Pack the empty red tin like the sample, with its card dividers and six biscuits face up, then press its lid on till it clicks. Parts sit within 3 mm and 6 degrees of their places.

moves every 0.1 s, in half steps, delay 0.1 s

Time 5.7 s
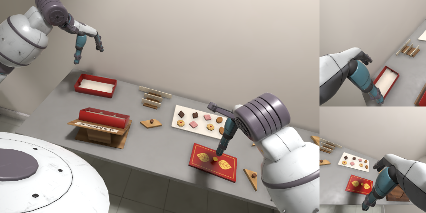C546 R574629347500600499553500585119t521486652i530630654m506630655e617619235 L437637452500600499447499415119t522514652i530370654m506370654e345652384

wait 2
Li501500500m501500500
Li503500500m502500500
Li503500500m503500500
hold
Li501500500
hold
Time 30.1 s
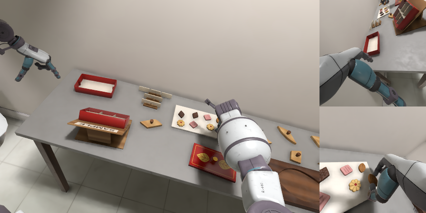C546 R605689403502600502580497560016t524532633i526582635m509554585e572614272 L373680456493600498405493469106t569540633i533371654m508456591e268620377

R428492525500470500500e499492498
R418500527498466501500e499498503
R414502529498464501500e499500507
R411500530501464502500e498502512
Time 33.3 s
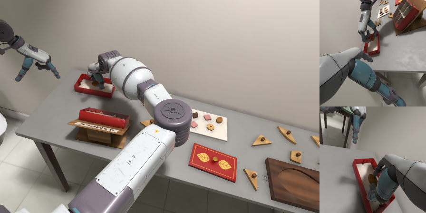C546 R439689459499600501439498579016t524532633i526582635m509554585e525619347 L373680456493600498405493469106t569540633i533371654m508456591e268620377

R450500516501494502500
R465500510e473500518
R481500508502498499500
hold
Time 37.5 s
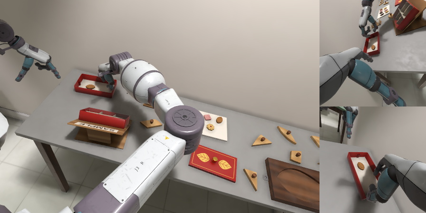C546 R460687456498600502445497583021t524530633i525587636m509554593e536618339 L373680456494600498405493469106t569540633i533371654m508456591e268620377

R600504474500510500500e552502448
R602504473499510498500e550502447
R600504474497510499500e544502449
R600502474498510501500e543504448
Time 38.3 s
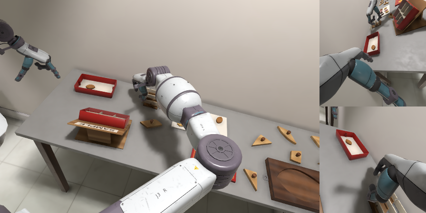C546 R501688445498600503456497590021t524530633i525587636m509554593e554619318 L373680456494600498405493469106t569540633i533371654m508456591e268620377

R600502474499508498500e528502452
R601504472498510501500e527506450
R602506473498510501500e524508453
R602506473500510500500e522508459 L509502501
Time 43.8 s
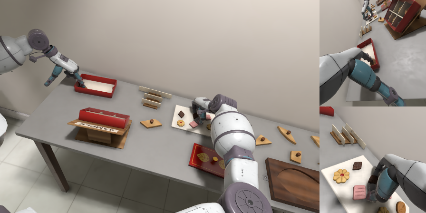C546 R577698425500600503480497598017t524532633i526584635m509554593e568629289 L404691460493600500400493493106t569540633i533370654m508456591e295662396

R500502500t500502500i500495500
hold
Rt500498500i500499500
Rt500499499m500500497
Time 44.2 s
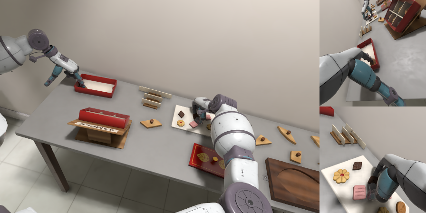C546 R577698425500600503480497598016t524532633i526581635m509554592e568629289 L404691460493600500400493493106t569540633i533370654m508456591e295662396

R500502500t500502499i500498499m500499496
hold
R500500500m500500496
Rt500501500
Rm500501497
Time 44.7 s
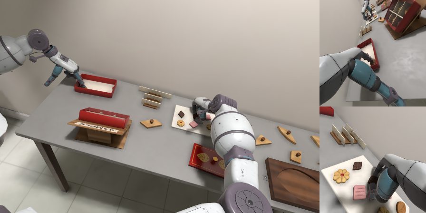C546 R577698425500600503480497598014t524533633i526581635m509554587e568630289 L404691460493600500400493493106t569540633i533370654m508456591e295662396

L501498502
L500486500
L499474498e500486504
R500498500 L491458495499500503500e496478506
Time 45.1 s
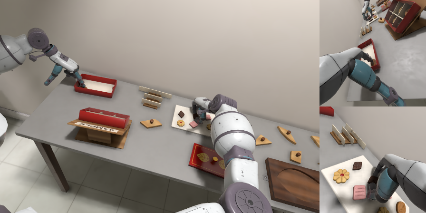C546 R577698425500600503480497598014t524533633i526581635m509555586e568630289 L404689460493600500400493493106t569540633i533370654m508456591e295661396

R500496500 L481448491498500505500e492472506
R500496500 L456448483497500510500
R500492500 L432458482499500513500
R500488500 L416480502
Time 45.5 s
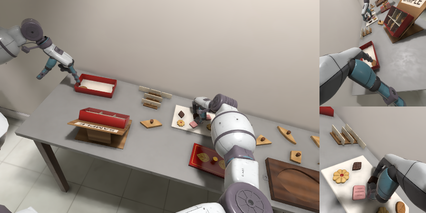C546 R577697425500600503480497598013t524534633i526580635m509555586e568629289 L395678457486599500401486493106t569540633i533370654m508456591e290652395

R500486500t500501500i501497500m500500499 L410502524
R498484501 L418514527500500494500
R499480503t499502500i500498500 L430518518500500489500
R498470501t500502499i500497499 L447514509501500491500
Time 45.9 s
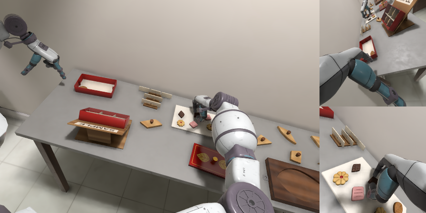C546 R577694425500600503480497598012t524534633i527579635m509555585e568628288 L379679461489599500401489493106t569540633i533370654m508456591e281645389

R494464500500502500500 L465508504501500493500
R471472508500504500500t500502499e500476500 L482504503
R444482516500506500500e499474507
R421492524500508500500e496476512
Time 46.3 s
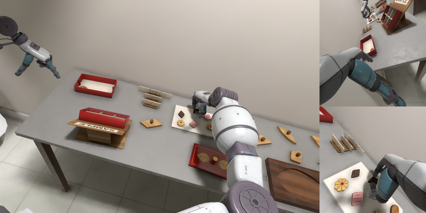C546 R571687427500600503483497599012t524535633i526579636m509555585e568623289 L372681461493600500400493493106t569540633i533370654m508456591e274637383

R407500527498510501500e492476518
R399500528500512500500
R397498529500514500500
R398500527501516502500e485482538
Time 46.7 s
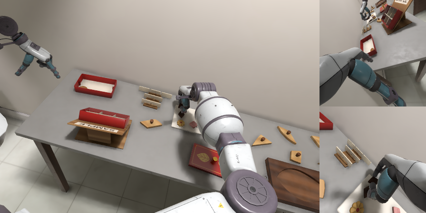C546 R552687432500600503491497600012t524535633i526579636m509555585e567619292 L372681462493600500400493493106t569540633i533370654m508456591e274637383

R399502528501516502500e481478544
R399500528500518500500e478476546
R397500529500520500500e474482552
R397498529500522500500e470488558
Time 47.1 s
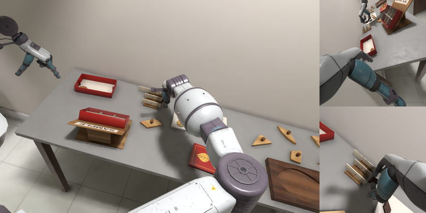C546 R527687439500600503506497600012t524535633i526579636m509555585e561614304 L372681462493600500400493493106t569540633i533370654m508456591e274637383

R398502527500524500500e467496561
R397500529500526500500e460494566
R399500528500528500500e455492568
R397500529500528500500e445494577
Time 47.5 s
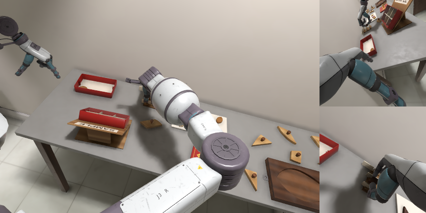C546 R508688445501600502523498597012t524535633i526579636m509555585e555613315 L373681462493600500400493493106t569540633i533370654m508456591e274637383

R397502529500530500500e440498576
R397502529500532500500e431496580
R399502528500534500500e425500581
R399502528500534500500e418500579
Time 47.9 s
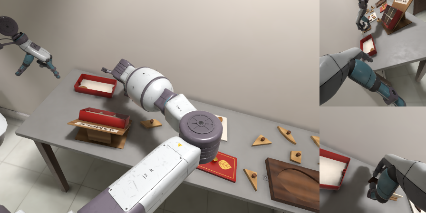C546 R486688451501600502545498589012t524535633i526579636m509555585e542612332 L373681462493600500400493493106t569540633i533370654m508456591e274637383

R399504528500536500500e409500578
R403500527501536497500e405504574
R408502525499532498500e404510567
R422502521499528498500e412506555
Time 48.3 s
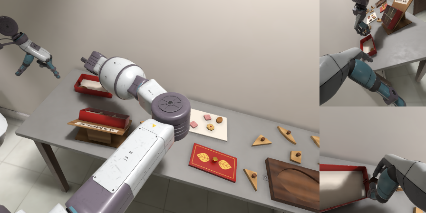C546 R464688457501600502567498574012t524535633i526579636m509555585e523613348 L372681462493600500400493493106t569540633i533370654m508456591e274637383

R436502518500524500500
R453502513500520500500e442522532
R467500509501514497500e461534520
R483500505e480526510
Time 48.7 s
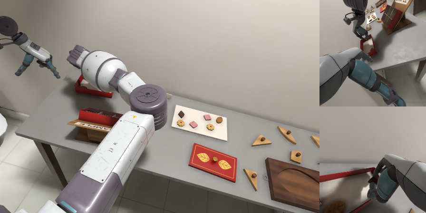C546 R451688461502600502580497560012t524535633i526579636m509555585e505618359 L372681462493600500400493493106t569540633i533370654m508456591e274637383

R496500502500502500500
hold
hold
R495510498500498500500e502516499
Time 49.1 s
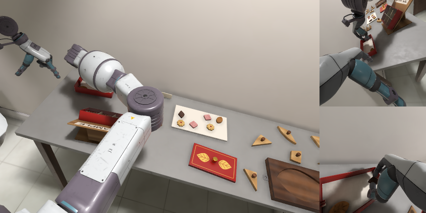C546 R450688461502600501580497560012t524535633i526579636m509555585e504619359 L373681462493600500400493493106t569540633i533370654m508456591e274637383

R490520496e500530500
R492528497e498544501
R497532499e501554497
R501536502e500558496
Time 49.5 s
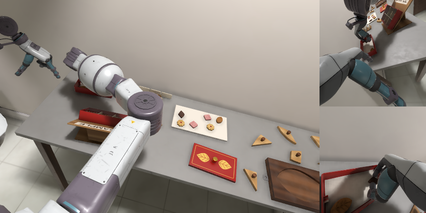C546 R449693460502600501580498560012t524535633i526579636m509555585e504625359 L372681462493600500400493493106t569540633i533370654m508456591e274637383

R503534501e500542496
R500528500
R499520498
R500510500
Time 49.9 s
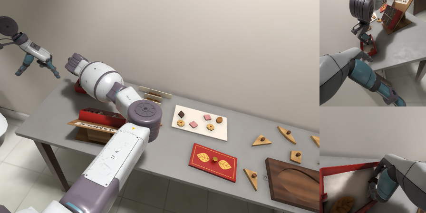C546 R449700460502600501580498560012t524535633i526579635m509555585e504635359 L372681462493600500400493493106t569540633i533370654m508456591e274637383

R500506500
hold
hold
R500500500
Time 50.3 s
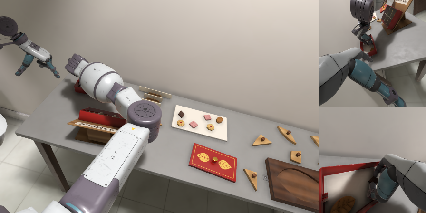C546 R449700460502600502580497560012t524535633i526579635m509555585e504635359 L372681461493600500400493493106t569540633i533370654m508456591e274637383

hold
hold
hold
R500500500
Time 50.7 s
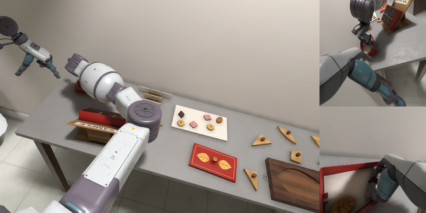C546 R449700460502600502580497560012t524535633i526579635m509555585e504635359 L372681462493600500400493493106t569540633i533370654m508456591e274637383

hold
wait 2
Rt499501500
R500504500t500501500i500499500
R500506500t500499500i500501500
